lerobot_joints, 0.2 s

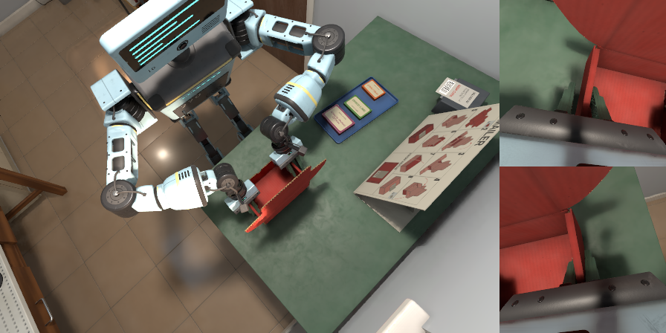R joints 124 31 -104 105 61 -69 78, 588 -110 27, 49 4 -87, 8 -100 0, 9. L joints 127 29 -104 109 62 -76 91, 565 102 46, 50 3 -86, 7 -100 0, 28. Torso joints 367. Base. Camera 797 -94 966, -36 7 -93, 58 80 -16
{"right_j1.pos": 124.5, "right_j2.pos": 30.8, "right_j3.pos": -104.3, "right_j4.pos": 105.1, "right_j5.pos": 61.0, "right_j6.pos": -68.9, "right_j7.pos": 78.0, "right_grip.pos": 8, "left_j1.pos": 127.2, "left_j2.pos": 28.5, "left_j3.pos": -104.3, "left_j4.pos": 109.0, "left_j5.pos": 61.7, "left_j6.pos": -76.0, "left_j7.pos": 90.7, "left_grip.pos": 25, "t1.pos": 367.4, "forward.pos": 0.0, "left.pos": 0.0, "turn_left.pos": 0.0}

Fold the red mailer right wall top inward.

{"right_j1.pos": 124.2, "right_j2.pos": 30.7, "right_j3.pos": -104.4, "right_j4.pos": 104.9, "right_j5.pos": 60.2, "right_j6.pos": -68.7, "right_j7.pos": 78.4, "right_grip.pos": 0, "left_j1.pos": 131.8, "left_j2.pos": 29.6, "left_j3.pos": -102.0, "left_j4.pos": 111.8, "left_j5.pos": 67.0, "left_j6.pos": -78.7, "left_j7.pos": 90.2, "left_grip.pos": 25, "t1.pos": 367.6, "forward.pos": 0.1, "left.pos": -0.1, "turn_left.pos": 0.0}
